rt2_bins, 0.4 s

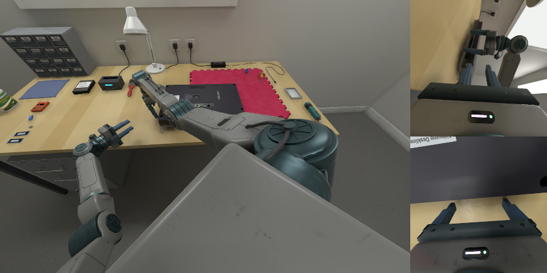R 777 -386 781, -10 -12 -99, -68 73 -2, 110. L 722 -180 841, 12 -99 -6, 12 -5 99, 33. Camera 105 -59 1375, 41 -47 -78, -76 -66 0

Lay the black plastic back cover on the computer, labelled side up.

0 122 123 130 128 128 128 0 128 128 128 128 128 128 179
